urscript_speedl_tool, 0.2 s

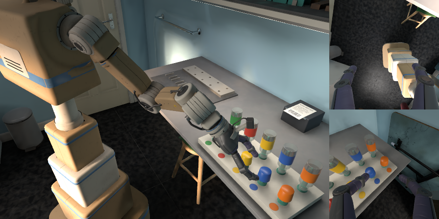R 235 508 446, 67 71 -21, -30 1 -95, 69, tips 0 -43 146, 0 43 147. L -484 470 1208, 0 100 0, 80 0 -60, 126, tips 0 75 146, 0 -74 147. Base. Camera 671, -2 57 82, 100 4 0

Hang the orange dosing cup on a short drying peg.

halt
